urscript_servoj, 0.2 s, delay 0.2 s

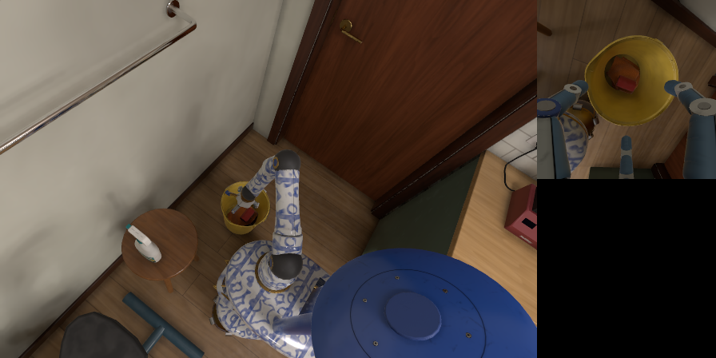R joints 53 60 16 120 53 -19 -2, 370 -254 398, 13 -16 -98, -13 -98 15, 118, tips 0 -67 147, 58 33 147, -58 33 147. Torso joints 258. Camera 154 325 1810, 12 -48 -87, -81 -56 20
servoj([0.9190, 1.0417, 0.2770, 2.1021, 0.9258, -0.3249, -0.0380])
rq_move(44)
set_thumb([0.000, -0.067, 0.147])
set_index([0.058, 0.033, 0.147])
set_middle([-0.058, 0.033, 0.147])
set_torso([0.258])

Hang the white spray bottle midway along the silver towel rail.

servoj([0.8042, 0.9125, 0.4214, 2.3281, 1.0323, -0.5194, 0.1123])
rq_move(42)
set_middle([-0.058, 0.033, 0.146])
